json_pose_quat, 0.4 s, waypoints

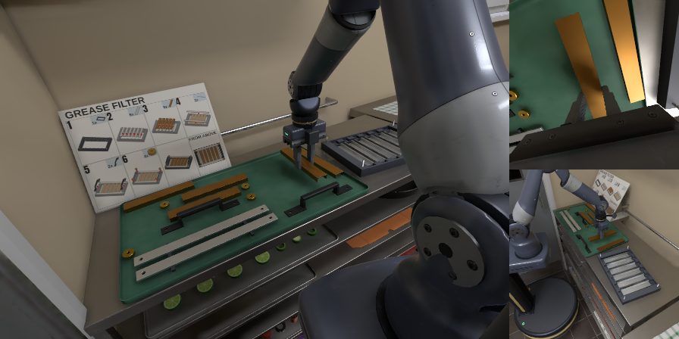R 517 33 53, 0 0 -100, 25 -97 0, 31. Base. Camera -65 244 417, 85 -9 -52, -17 -98 -10
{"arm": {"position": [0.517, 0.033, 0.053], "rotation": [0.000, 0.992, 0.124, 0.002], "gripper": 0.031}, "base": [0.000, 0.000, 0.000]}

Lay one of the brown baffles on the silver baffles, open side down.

{"arm": {"position": [0.533, -0.052, 0.085], "gripper": 0.019}}
